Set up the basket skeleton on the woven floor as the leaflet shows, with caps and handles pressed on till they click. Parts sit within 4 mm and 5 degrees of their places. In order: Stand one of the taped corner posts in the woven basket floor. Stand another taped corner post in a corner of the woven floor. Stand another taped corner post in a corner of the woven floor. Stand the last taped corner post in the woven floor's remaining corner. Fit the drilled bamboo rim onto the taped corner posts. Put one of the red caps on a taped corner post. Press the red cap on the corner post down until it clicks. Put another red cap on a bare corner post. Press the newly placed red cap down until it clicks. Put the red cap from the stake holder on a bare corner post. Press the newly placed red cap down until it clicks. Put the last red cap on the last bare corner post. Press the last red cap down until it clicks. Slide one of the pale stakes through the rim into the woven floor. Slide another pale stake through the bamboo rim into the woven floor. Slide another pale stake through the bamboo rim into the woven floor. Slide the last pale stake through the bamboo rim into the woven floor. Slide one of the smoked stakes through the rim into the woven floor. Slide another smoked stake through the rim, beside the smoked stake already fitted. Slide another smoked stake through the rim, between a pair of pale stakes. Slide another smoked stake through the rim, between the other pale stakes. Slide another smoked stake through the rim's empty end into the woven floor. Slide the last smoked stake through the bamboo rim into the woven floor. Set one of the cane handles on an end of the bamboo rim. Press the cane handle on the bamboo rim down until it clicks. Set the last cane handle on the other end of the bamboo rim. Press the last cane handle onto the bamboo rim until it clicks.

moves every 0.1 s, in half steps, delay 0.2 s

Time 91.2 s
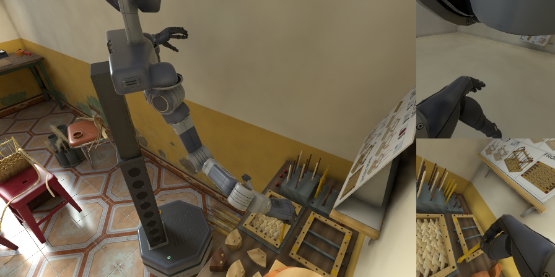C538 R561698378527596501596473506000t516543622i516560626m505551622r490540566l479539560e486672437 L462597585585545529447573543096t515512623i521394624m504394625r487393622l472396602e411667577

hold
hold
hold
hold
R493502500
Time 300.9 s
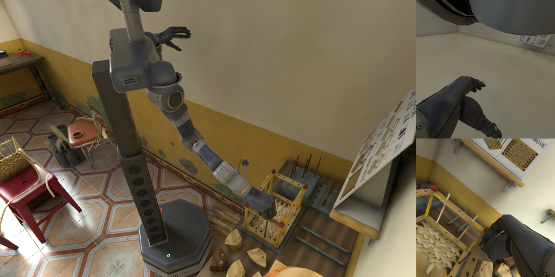C538 R549700388526596492583473452000t516543622i516560626m504550622r490540566l479539559e476671469 L465597587585545527448573544096t515512623i521394624m504394625r487393622l472396602e415667580

Rt501498499i500499500
Ri500499500m500499499
Rt501498500i500500499
Rt500495501
Rt499497501i500501500m500500501
Ri500501501
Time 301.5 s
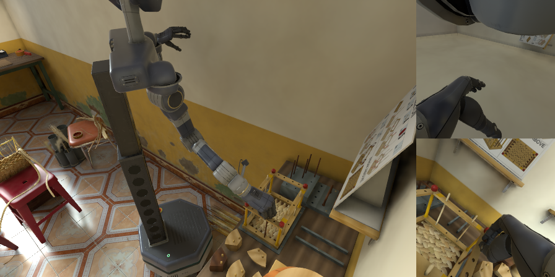C538 R549700388526596492583473452001t517538622i516559625m504550621r490540566l479539559e476671469 L465597587585545527448573544096t515512623i521394624m504394625r487393622l472396602e415667580

hold
Rt499498501
Rt499497501
Rt499496501
Rt499496501
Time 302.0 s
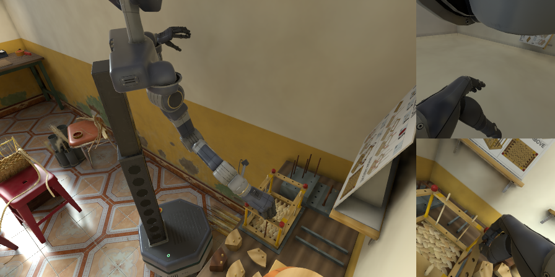C538 R549700388526596492583473452004t516536623i516560626m504550622r490540566l479539559e476671469 L465597587585545527448573544096t515512623i521394624m504394625r487393622l472396602e415667580

R499496498
R500478496
R506462498t500498501
R521462525500494500500
R534468554500486500500t500499500
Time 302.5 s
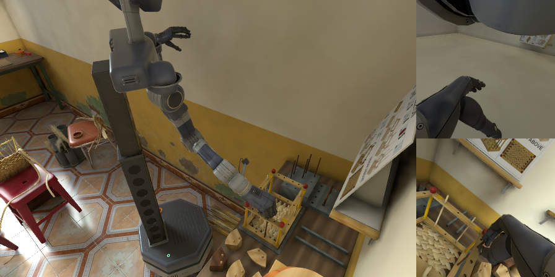C538 R550696388526596492583473452008t515532624i516560626m504550622r490540566l479539559e477671468 L465597587585545527448573544096t515512623i521394624m504394625r487393622l472396602e415667580

R543482572498482501500t500499500
R549494580498482501500e499488529
R551498584500480500500e500488531
R551498584500480500500e502490525
R551498581500480500500e502490522
